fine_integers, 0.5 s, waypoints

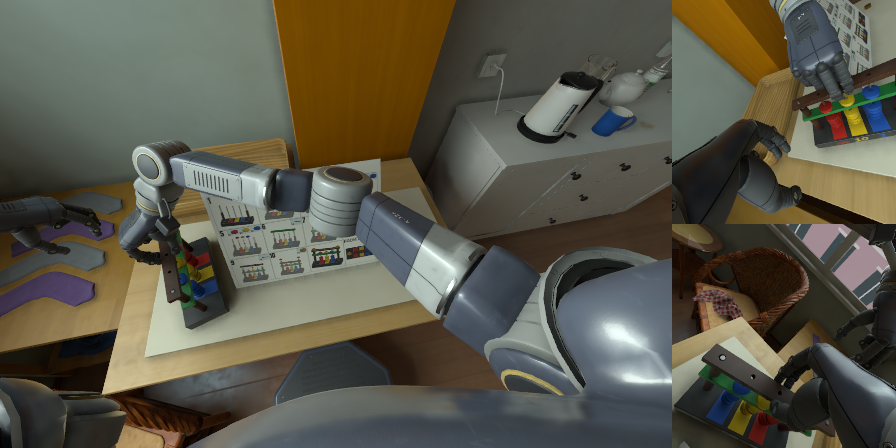R 411 315 190, -3 1 -100, -27 96 2, 21, tips 15 28 124, 24 63 126, 6 64 125, -10 43 56, -22 42 51. L 464 483 221, 1 0 -100, -64 77 0, 46, tips 14 -16 125, 24 -77 126, 6 -77 126, -10 -40 66, -22 -39 59. Base. Head -11 57. Camera 102 -10 689, 53 -11 -84, -20 -98 0
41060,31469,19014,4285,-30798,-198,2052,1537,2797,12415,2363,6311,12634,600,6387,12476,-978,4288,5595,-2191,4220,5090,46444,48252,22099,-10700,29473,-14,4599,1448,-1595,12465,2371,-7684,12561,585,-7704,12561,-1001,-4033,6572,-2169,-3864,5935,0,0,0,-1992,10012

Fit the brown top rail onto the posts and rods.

41142,31409,18709,4314,-30905,-266,553,1782,4984,11719,2206,4931,12220,569,5632,12165,-989,4311,5591,-2158,4221,5080,46448,48241,22104,-10699,29472,-1,4555,1455,-1606,12467,2364,-7663,12559,582,-7712,12557,-1004,-4036,6590,-2147,-3873,5928,3,4,-1,-2020,10013
